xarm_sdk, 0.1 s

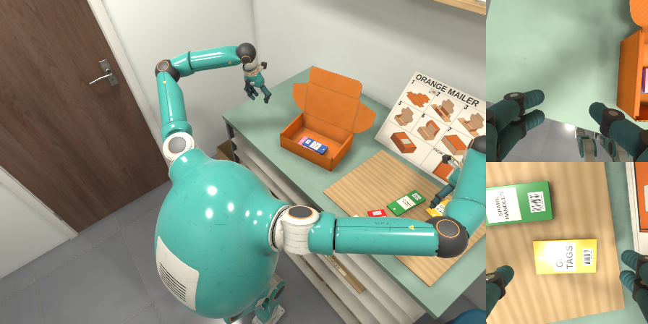R 536 -506 84, 1 1 -100, 90 -43 0, 110, tips 0 -64 146, 12 63 147, -12 63 147. L 513 255 187, 21 -1 -98, -2 -100 0, 45, tips 0 31 146, 12 -31 146, -12 -31 147. Base. Camera -252 -439 979, 43 50 -75, 65 -75 -12
right.set_servo_cartesian([535.7, -505.7, 83.6, -180.0, -0.8, 64.4])
right.set_gripper_position(739)
right.move_thumb(0.0, -64.0, 145.9)
right.move_index(11.5, 62.7, 146.5)
right.move_middle(-11.5, 62.8, 147.1)
left.set_servo_cartesian([512.8, 254.9, 186.8, 179.8, -12.2, -1.0])
left.set_gripper_position(304)
left.move_thumb(0.0, 31.4, 145.5)
left.move_index(11.5, -30.9, 146.4)
left.move_middle(-11.5, -30.7, 146.7)
base.move(0.0, 0.0, 0.0)

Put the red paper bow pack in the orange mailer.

right.set_servo_cartesian([533.0, -506.0, 56.1, -179.9, -0.8, 63.9])
right.set_gripper_position(740)
right.move_thumb(0.0, -63.6, 145.7)
right.move_index(11.5, 62.5, 146.9)
right.move_middle(-11.5, 62.6, 146.7)
left.set_servo_cartesian([512.9, 254.8, 186.7, 179.8, -12.2, -1.0])
left.set_gripper_position(307)
left.move_thumb(0.0, 31.2, 144.9)
left.move_middle(-11.5, -30.4, 146.7)
base.move(0.0, 0.1, 0.0)
